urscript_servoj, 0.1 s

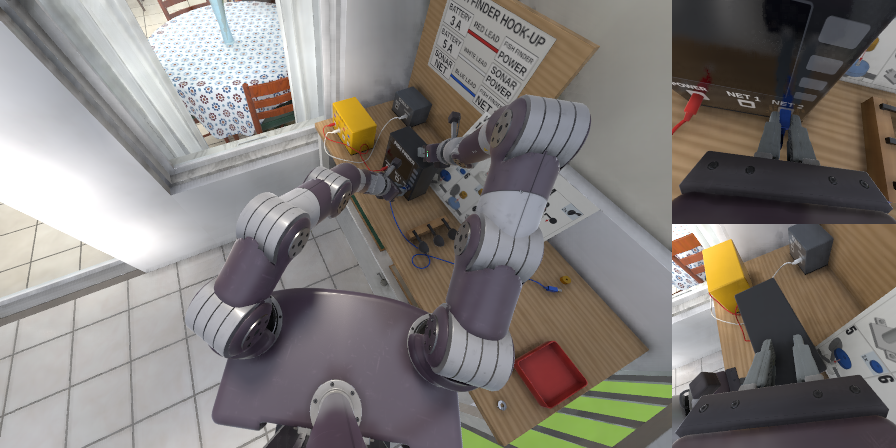R joints 9 56 -18 108 114 20 45, 648 -210 203, 69 21 -70, 29 -96 0, 28. L joints -25 61 43 35 -82 -22 -120, 602 -158 48, 43 -61 -66, -82 -58 0, 15. Torso joints 747. Base. Camera 9 7 805, 48 6 -87, 12 -99 0
servoj([0.1548, 0.9719, -0.3111, 1.8809, 1.9959, 0.3523, 0.7940]) # right
rq_move(179) # right
servoj([-0.4413, 1.0632, 0.7461, 0.6072, -1.4260, -0.3827, -2.0875]) # left
rq_move(215) # left
set_torso([0.747])
set_base([0.000, 0.000, 0.0000])

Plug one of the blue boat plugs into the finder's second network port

servoj([0.1545, 0.9740, -0.3108, 1.8791, 1.9953, 0.3508, 0.7939]) # right
servoj([-0.4427, 1.0664, 0.7398, 0.6096, -1.4295, -0.3815, -2.0828]) # left
rq_move(174) # left
set_base([0.000, 0.000, 0.0003])
